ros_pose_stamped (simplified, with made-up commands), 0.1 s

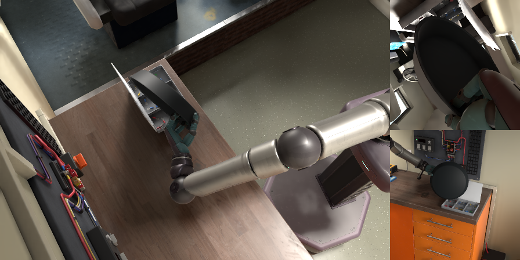R 578 -232 212, -75 -62 24, 53 -78 -34, 0, tips 14 35 123, 21 46 124, 4 50 123, -13 51 118, -27 52 109. Camera 729 259 1247, -13 -39 -91, -94 33 -1
pose: {position: {x: 0.5778, y: -0.2319, z: 0.2117}, orientation: {x: 0.535, y: 0.307, z: -0.776, w: 0.130}}
gripper: {position: 0.0000}
thumb: {thumb_x: 0.0144, thumb_y: 0.0346, thumb_z: 0.1233}
index: {index_x: 0.0207, index_y: 0.0463, index_z: 0.1242}
middle: {middle_x: 0.0040, middle_y: 0.0497, middle_z: 0.1231}
ring: {ring_x: -0.0128, ring_y: 0.0513, ring_z: 0.1184}
little: {little_x: -0.0269, little_y: 0.0520, little_z: 0.1088}

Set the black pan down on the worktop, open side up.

pose: {position: {x: 0.5637, y: -0.2332, z: 0.2145}, orientation: {x: 0.554, y: 0.316, z: -0.758, w: 0.136}}
thumb: {thumb_x: 0.0190, thumb_y: 0.0636, thumb_z: 0.1095}
index: {index_x: 0.0202, index_y: 0.0404, index_z: 0.1216}
middle: {middle_x: 0.0040, middle_y: 0.0457, middle_z: 0.1211}
ring: {ring_x: -0.0111, ring_y: 0.0426, ring_z: 0.1133}
little: {little_x: -0.0272, little_y: 0.0516, little_z: 0.1085}
